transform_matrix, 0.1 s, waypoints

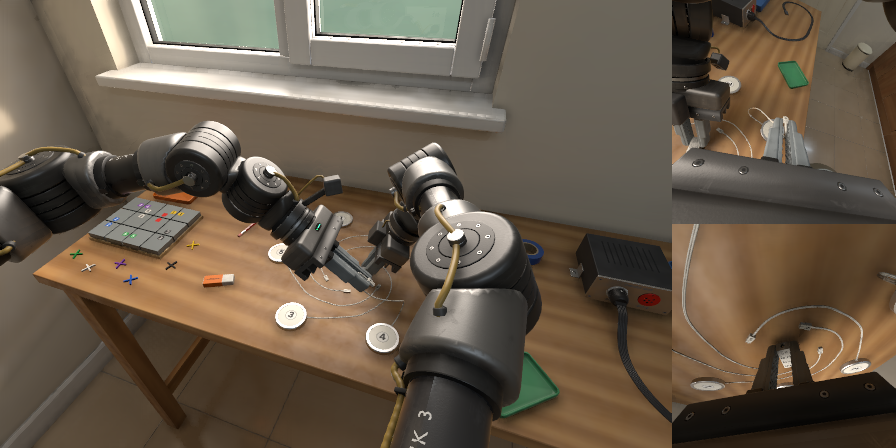R 682 -141 18, -8 47 -88, -98 -17 0, 17. L 541 -165 143, 0 -77 -63, -99 -8 9, 6. Camera 184 -261 555, 73 27 -63, 33 -94 -2
right matrix: 0.155 -0.985 -0.080 0.682 -0.867 -0.174 0.468 -0.141 -0.474 -0.003 -0.880 0.018; gripper: 0.017
left matrix: 0.124 -0.992 0.003 0.541 -0.630 -0.081 -0.773 -0.165 0.767 0.094 -0.635 0.143; gripper: 0.006

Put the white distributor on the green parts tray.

right matrix: 0.155 -0.985 -0.079 0.679 -0.867 -0.174 0.467 -0.143 -0.474 -0.004 -0.881 0.054; gripper: 0.000
left matrix: 0.050 -0.998 -0.048 0.543 -0.604 0.008 -0.797 -0.166 0.795 0.070 -0.603 0.146; gripper: 0.000
